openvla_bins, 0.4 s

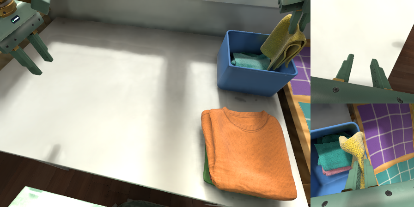R 398 -214 424, 40 44 80, 89 0 -45, 9. L -275 -97 363, 0 55 84, -20 82 -54, 36. Base. Head 12 57. Camera 445, 0 -54 -84

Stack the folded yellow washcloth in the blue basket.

131 141 148 122 138 124 11 128 128 128 128 128 128 84 128 128 128 128 128
